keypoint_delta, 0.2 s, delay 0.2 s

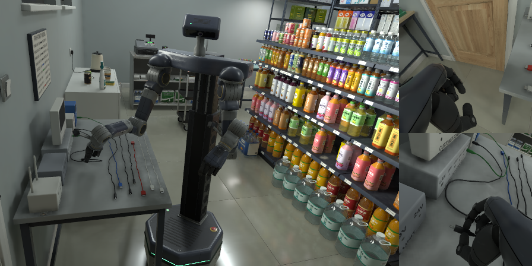R -494 714 1270, -30 95 -10, -27 2 96, 1, tips 19 35 106, 20 56 108, 6 46 63, -10 43 56, -22 42 51. L 75 598 1049, -30 94 15, 45 0 89, 9, tips 18 -29 106, 18 -64 108, 7 -43 74, -10 -41 66, -21 -39 59. Base. Camera 752, 4 37 93, 99 -10 0

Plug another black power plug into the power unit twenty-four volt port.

R457507484502501507505501499t502510494i501490494m500500499r500499500l501499501 L499500499503500505499500497t500501500i500500500m500500500r500500499l501501499 B500500500
